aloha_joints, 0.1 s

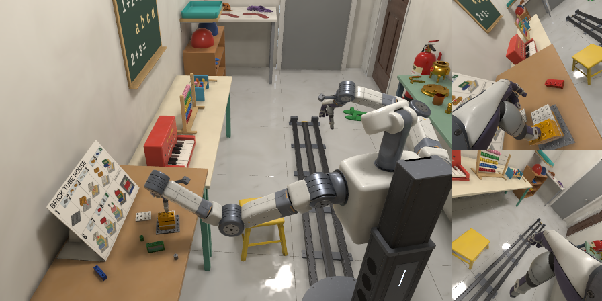R joints 100 22 -74 98 -114 99 -109, 563 -26 234, 0 0 -100, 100 0 0, 96, tips 15 -12 123, 21 106 124, 4 106 125, -13 107 122, -28 104 102. L joints 23 56 68 72 38 -115 -55, 296 757 107, 5 0 -100, -100 -3 -5, 50, tips 15 -2 124, 15 -91 125, 6 -43 74, -10 -40 66, -22 -39 59. Torso joints 499. Base. Camera -811 693 1076, 82 -14 -56, -18 -98 -2
[0.404, 0.978, 1.190, 1.259, 0.662, -2.010, -0.963, 0.52, 0.015, -0.002, 0.124, 0.015, -0.091, 0.125, 0.006, -0.043, 0.074, -0.010, -0.040, 0.066, -0.022, -0.039, 0.059, 1.754, 0.384, -1.285, 1.714, -1.983, 1.720, -1.906, 1.00, 0.015, -0.012, 0.123, 0.021, 0.106, 0.124, 0.004, 0.106, 0.125, -0.013, 0.107, 0.122, -0.028, 0.104, 0.102, 0.499, 0.000, 0.000, 0.000]

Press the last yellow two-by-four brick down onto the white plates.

[0.369, 0.998, 1.180, 1.205, 0.728, -2.001, -1.016, 0.52, 0.015, -0.002, 0.124, 0.014, -0.092, 0.125, 0.006, -0.043, 0.074, -0.010, -0.040, 0.066, -0.021, -0.039, 0.058, 1.753, 0.385, -1.285, 1.715, -1.984, 1.720, -1.905, 1.00, 0.015, -0.012, 0.123, 0.021, 0.106, 0.124, 0.004, 0.106, 0.125, -0.013, 0.107, 0.122, -0.028, 0.104, 0.102, 0.500, 0.000, 0.000, 0.000]
